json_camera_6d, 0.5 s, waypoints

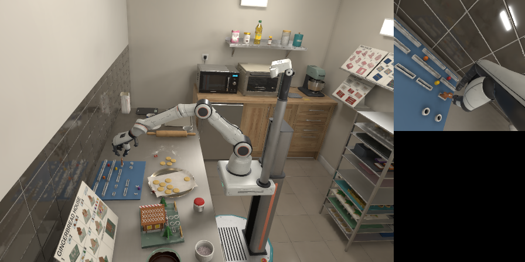R -519 160 1789, -14 73 67, -99 -10 -10, 5, tips 22 47 176, 22 85 178, 8 62 105, -14 57 94, -30 56 84. Base. Camera 1100, 6 -89 -46
{"arm": {"position": [-0.519, 0.160, 1.789], "rotation": [0.005, 0.674, -0.738, -0.990, -0.101, -0.099], "gripper": 0.005, "thumb": [0.022, 0.047, 0.176], "index": [0.022, 0.085, 0.178], "middle": [0.008, 0.062, 0.105], "ring": [-0.014, 0.057, 0.094], "little": [-0.030, 0.056, 0.084]}, "base": [0.000, 0.000, 0.000]}

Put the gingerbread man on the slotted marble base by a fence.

{"arm": {"position": [-0.522, 0.191, 1.804], "rotation": [0.006, 0.674, -0.738, -0.990, -0.099, -0.098], "gripper": 0.005, "thumb": [0.022, 0.048, 0.176], "index": [0.022, 0.085, 0.178], "middle": [0.008, 0.062, 0.105], "ring": [-0.014, 0.057, 0.093], "little": [-0.030, 0.056, 0.084]}, "base": [0.000, 0.000, 0.000]}
